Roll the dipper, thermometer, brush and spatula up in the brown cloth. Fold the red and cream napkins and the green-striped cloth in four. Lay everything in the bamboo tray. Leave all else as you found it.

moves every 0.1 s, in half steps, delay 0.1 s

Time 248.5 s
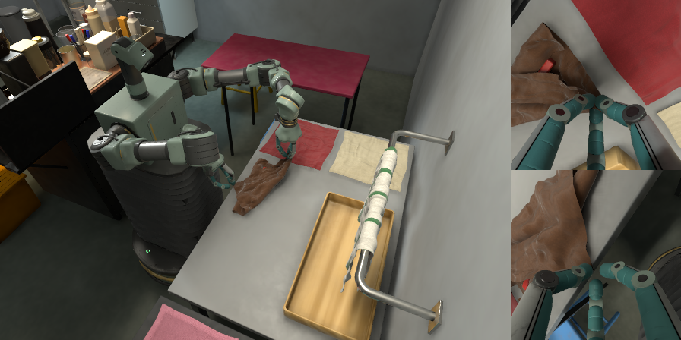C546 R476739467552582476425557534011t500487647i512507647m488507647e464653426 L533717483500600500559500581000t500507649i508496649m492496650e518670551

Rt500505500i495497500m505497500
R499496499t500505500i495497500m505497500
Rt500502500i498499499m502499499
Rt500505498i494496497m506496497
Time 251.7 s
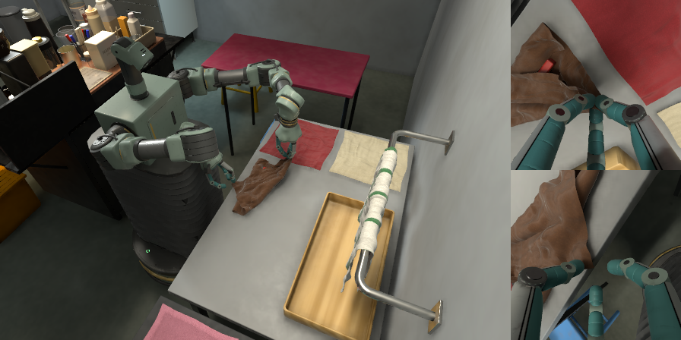C546 R474736468552582476425557534036t500474646i522513647m478513646e464650428 L533717483500600500559500581000t500507649i508496649m492496650e518670551

R503498500t500496500i504502500m496502500
R515506495
R525516491
R524526492
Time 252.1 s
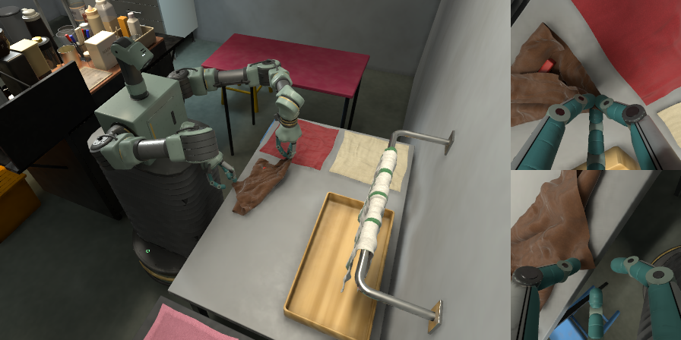C546 R475736468552582476425557534045t500470646i526515647m474515647e464650427 L533717483500600500559500581000t500507649i508496649m492496650e518670551

R514528494
R504522498
hold
hold
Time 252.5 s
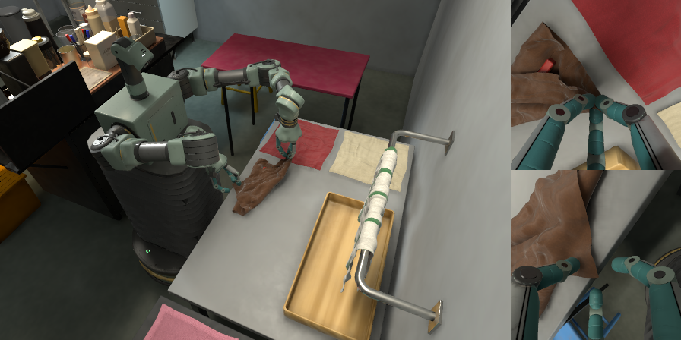C546 R479741467552582476425557534046t500469646i527516647m473516647e465654426 L533717483500600500559500581000t500507649i508496649m492496650e518670551

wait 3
R497500500
hold
R497502500
hold
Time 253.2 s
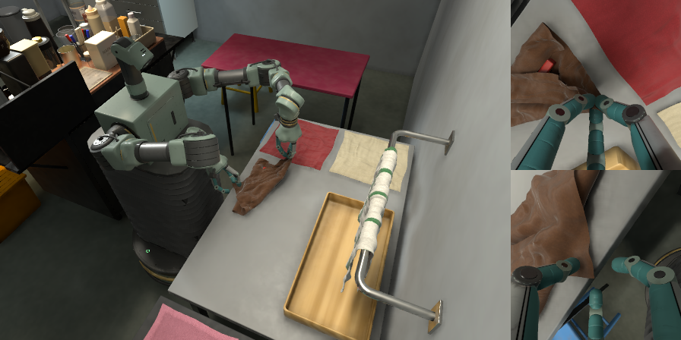C546 R478742467552582476425557534046t500469646i527516647m473516647e465655426 L533717483500600500559500581000t500507649i508496649m492496650e518670551

R499502499
hold
R499502499
R496500499
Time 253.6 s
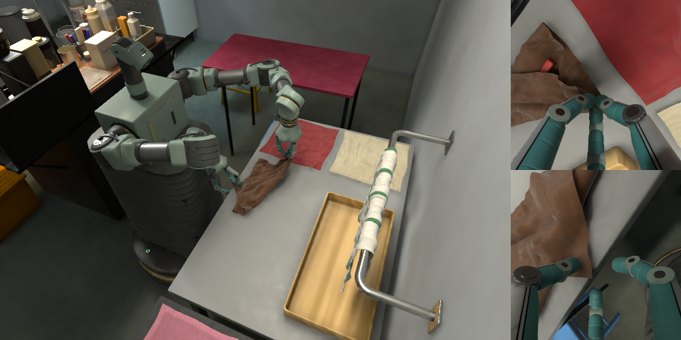C546 R479742467552582476425557534046t500469646i527516647m473516647e465655426 L533717483500600500559500581000t500507649i508496649m492496650e518670551

R493502502
R490500502
R490500502
R489500500t500501500
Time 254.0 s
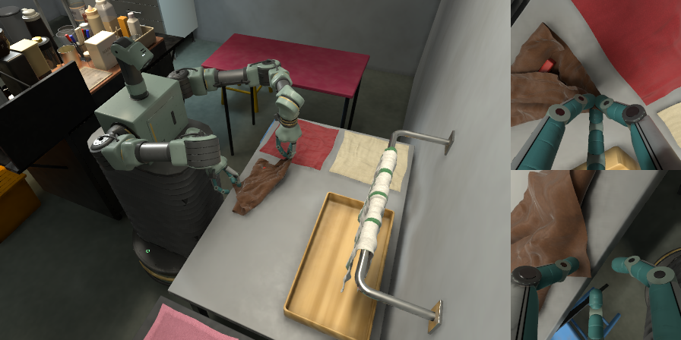C546 R478743467552582476426557534047t500468647i527516647m473516647e465656426 L533717483500600500559500581000t500507649i508496649m492496650e518670551

R489500500
R489500500t500502500
R490500502
R490500502t500503500
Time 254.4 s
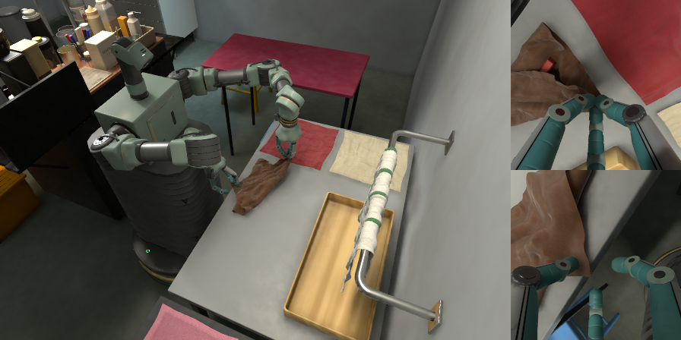C546 R477743467552582476426558534047t500467647i527516647m473516647e466656427 L533717483500600500559500581000t500507649i508496649m492496650e518670551

R489500503t500504500
R487500502
R487500502t500505499
R489500500
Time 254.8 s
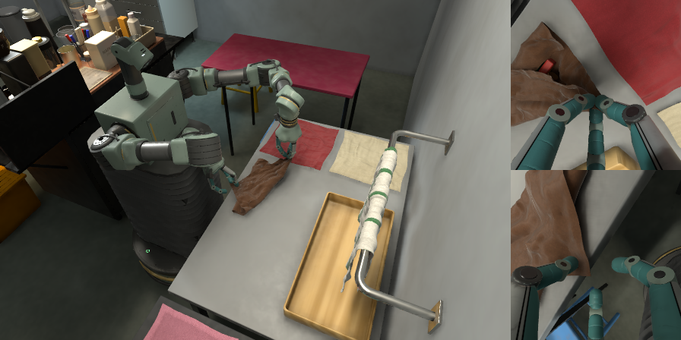C546 R475743468552582476426558534048t500467648i527516647m473516647e466656428 L533717483500600500559500581000t500507649i508496649m492496650e518670551

R490500502t500505498
R490500502t500505498
R489500503t500505499
R490500502
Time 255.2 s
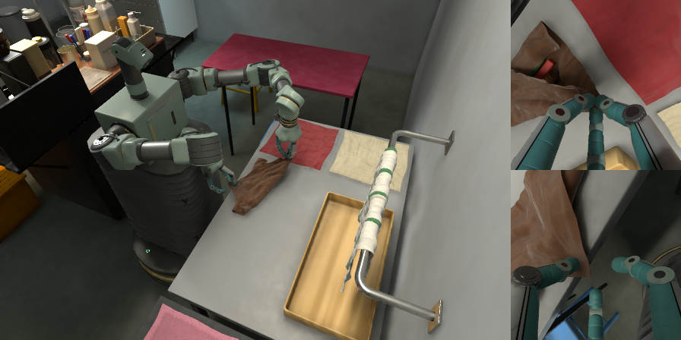C546 R474743468552582476426558534046t500469646i527516647m473516647e466656429 L533717483500600500559500581000t500507649i508496649m492496650e518670551

hold
hold
Rt500505499
hold
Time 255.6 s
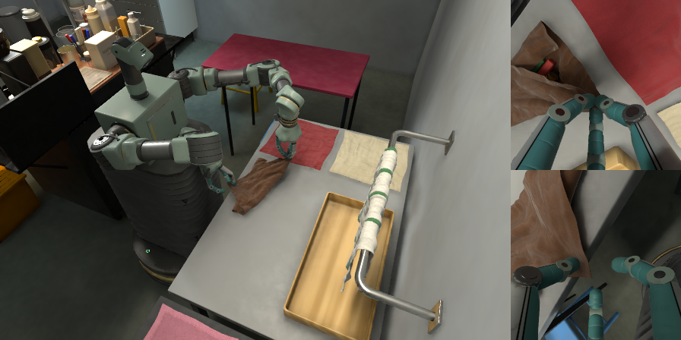C546 R473742468552582476426558534046t500469647i527516647m473516647e467656430 L533717483500600500559500581000t500507649i508496649m492496650e518670551

hold
R499496499t500504499i498499499m502499499
R500492497t500506498i493496498m506496498
R504490496t500507498i492496498m507496498
R504490496t500506498i493496498m507496498
R506492497t500505499i494496498m506496498
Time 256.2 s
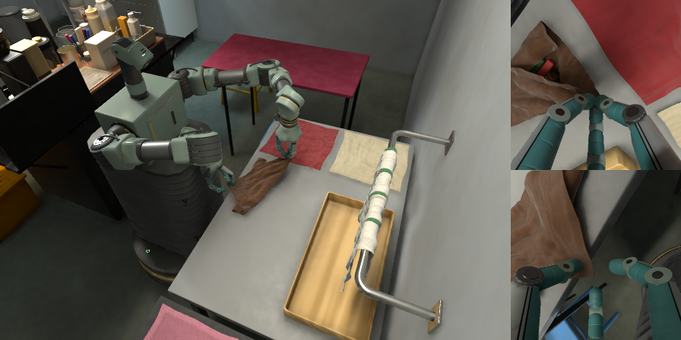C546 R474742468552582476425557534036t500473646i522513645m477513645e466655429 L533717483500600500559500581000t500507649i508496649m492496650e518670551

R506492497t500500502i501500502m499501502
R506492497t500501502i500500503m500500503
R506490497t500505501i500500502m503498502
R504490496t500504501i497498501m503498501
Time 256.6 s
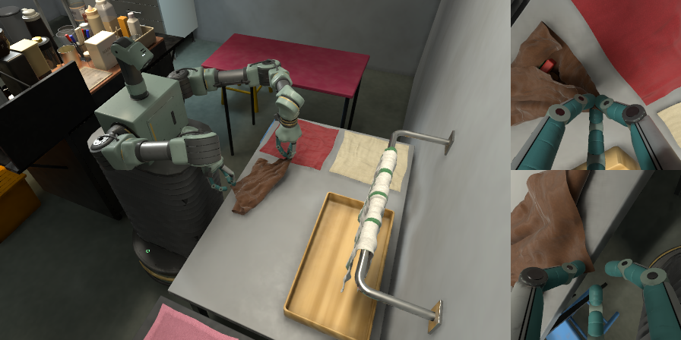C546 R475741468552582476425557534031t500476646i520511646m480512646e465655428 L533717483500600500559500581000t500507649i508496649m492496650e518670551

R504492496t500505500i495497500m504497500
R503492497t500505500m504498500
R503490497t500506500i495497500m505498500
R503490497t500505500i495497500m505498500
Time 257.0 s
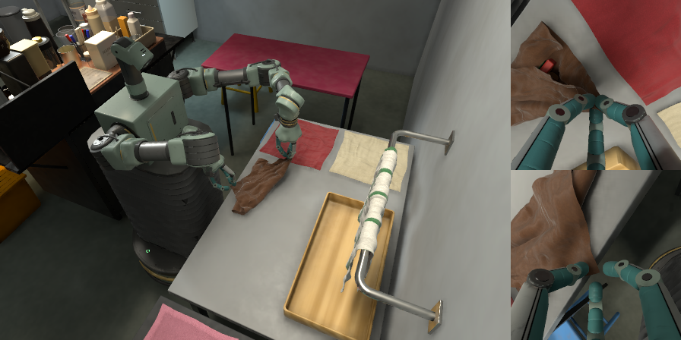C546 R476740467552582476425557534020t500482647i516509647m484509647e465654426 L533717483500600500559500581000t500507649i508496649m492496650e518670551

R503490497t500505500i495497500m505497500
R503490497t500505500i495497500m504497500
R503490497t500505500i495497500m505497500
Rt500505500i495497500m505497500
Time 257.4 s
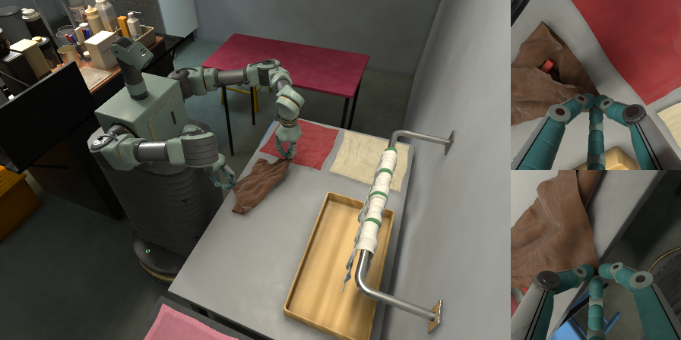C546 R477739467552582476425557534008t500489647i510506647m489506647e464653425 L533717483500600500559500581000t500507649i508496649m492496650e518670551

Rt500505500i495497500m505497500
Rt500505500i494497500m505497500
Rt500506499i493496499m506497499
Rt500507499m507496499
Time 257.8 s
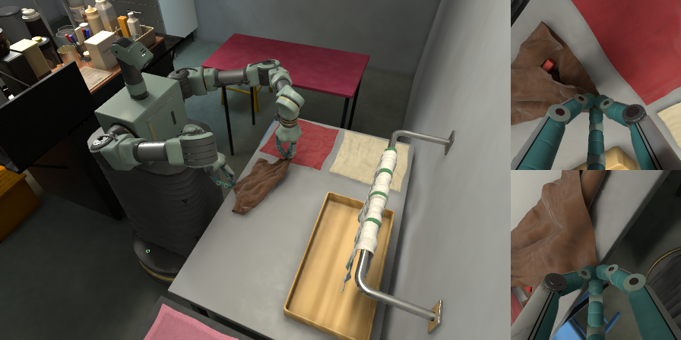C546 R477738466552582476425557534000t500493648i507504648m493504648e464652425 L533717483500600500559500581000t500507649i508496649m492496650e518670551

Rt500506497i492495495m507496496
Rt500510495i486492492m513492492
Rt500515492i481488488m518489488
Rt500516492i480488487m519489488
Rt500515492
hold
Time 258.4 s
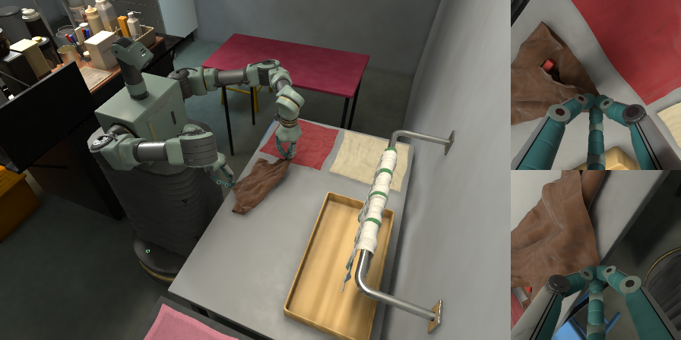C546 R477738467552582476425557534000t500495648i505504649m494504649e464652425 L533717483500600500559500581000t500507649i508496649m492496650e518670551

hold
R497498500 L496496499
R496496502i481488487 L493496499
R493496502t500510494i486491490m513492491 L490496499
R492494503t500505497i493495495m507495495 L487496499
R489492503t500493498i505502497m495502497 L484496499
R487492505t500500499i500499498m501499498 L482496499
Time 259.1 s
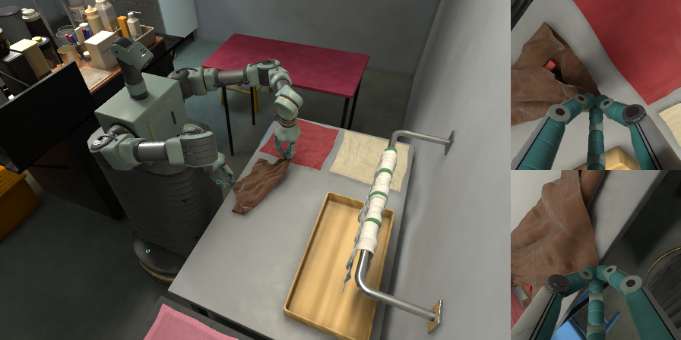C546 R476738467552582476425557534000t500494648i506504649m494504649e464652425 L532717483500600500559500581000t500507649i508496649m492496650e518670551

R487492505t500492499i506503498m494503499 L479496499
R490494504t500497500i503501499m498501500 L479496499
R494494503t500490499i509505499m492505499 L479496499
R496494502t500498500i503501500m498501500 L480496498
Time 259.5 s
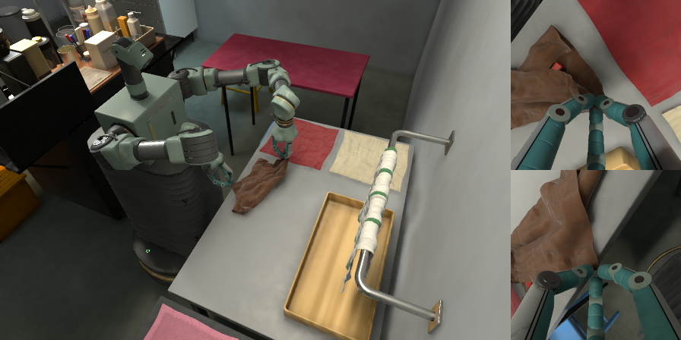C546 R475737468552582476425557534008t500488647i510506646m490506647e464651426 L529717483500600500559500581000t500507649i508496649m492496650e518670551

Rt500492500i508505500m492505500 L480496498
R497494500t500496500i503502500m496502500 L480496498
R499496501t500491500i507504500m492505500 L477496498
R499496501t500497500i503502500m497502500 L477496498
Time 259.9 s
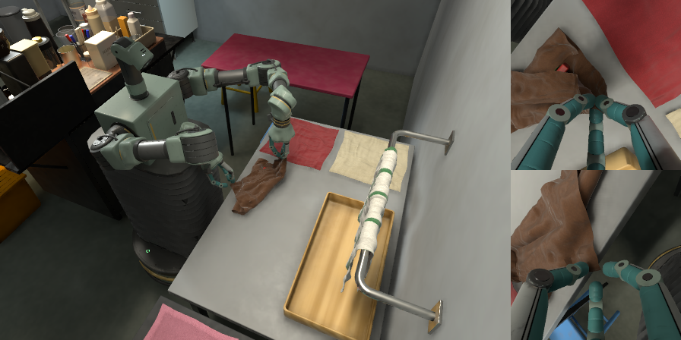C546 R475736468552582476425557534022t500480647i516510646m484509646e464651427 L526717483500600500559500581000t500507649i508496649m492496650e518670551

R499496501t500493500i507504500m493504500 L477496498e501512493
R500496500t500497500i504502500m497502500 L480496498e501512493
Rt500494500i506503500m494503500 L480496498e501512493
R504498498i503502500m497502500 L480496498e500502497
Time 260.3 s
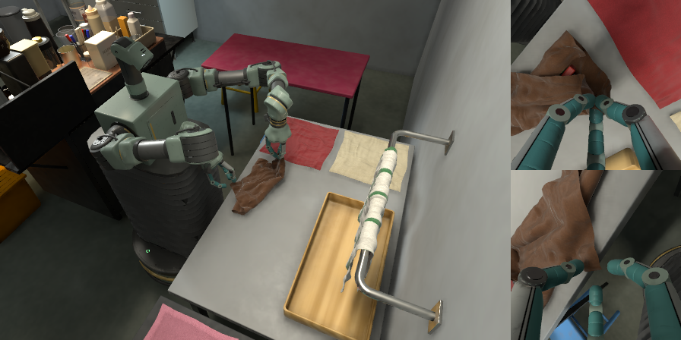C546 R475736468552582476425557534035t500474647i522513646m478513647e464651427 L523716482500600500559500581000t500507649i508496649m492496650e518671551

R511508494t500495500i504502500m496502500 L482496499e500500497
R521520490t500497500 L483496498e500502497
R521528490i502501500m498501500 L487496499
R513530493 L489496497
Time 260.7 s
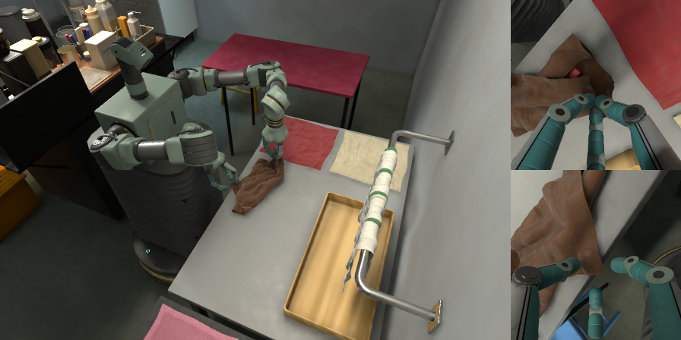C546 R477738467552582476425557534044t500469647i526515646m474515647e464652426 L521716482500600500559500581000t500507649i508496649m492496650e518671551

R503522497
hold
hold
hold
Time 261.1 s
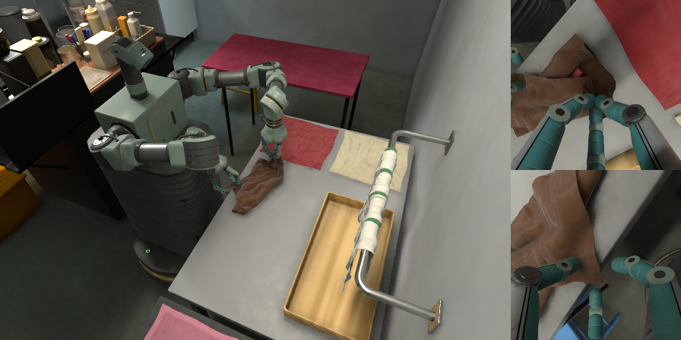C546 R478741467552582476425557534045t500469647i527515646m473515647e465655425 L520716482500600500559500581000t500507649i508496649m492496650e518671551

L497498500
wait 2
R499498499
R499500499
hold
R497502500
hold
